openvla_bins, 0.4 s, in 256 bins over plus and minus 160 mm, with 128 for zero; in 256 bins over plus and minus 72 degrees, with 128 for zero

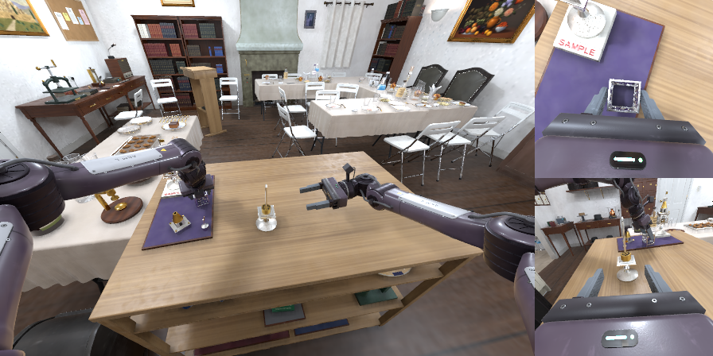R 136 70 623, -98 21 1, -12 -60 79, 74. L -277 67 736, -21 42 88, 90 -26 34, 58. Base. Camera 556, 0 -80 -61

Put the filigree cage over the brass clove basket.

128 128 128 128 128 128 172 128 123 123 128 128 128 104 128 128 128
